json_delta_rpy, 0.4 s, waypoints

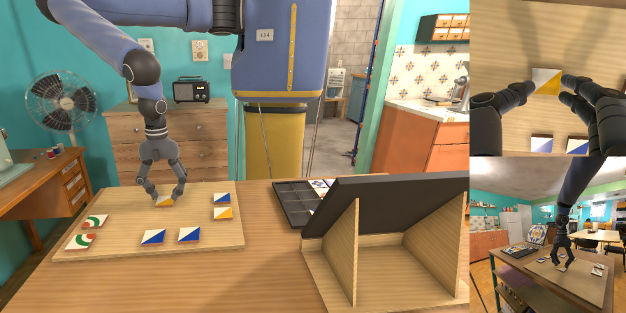R 609 -323 902, 1 0 -100, -25 97 0, 38, tips 0 -31 177, 15 30 178, -15 29 178. Camera 1231 0 1296, -91 -15 -39, -16 99 -2

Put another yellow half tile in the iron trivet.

{"arm": {"position": {"x": -0.1, "y": 0.0, "z": -10.4}, "rotation": {"roll": 0.1, "pitch": -0.1, "yaw": 0.0}, "grip": 0.26, "thumb": {"thumb_x": 0.0, "thumb_y": 0.0, "thumb_z": 0.1}, "index": {"index_x": 0.0, "index_y": -0.1, "index_z": 0.0}, "middle": {"middle_x": 0.0, "middle_y": -0.7, "middle_z": 0.3}}}
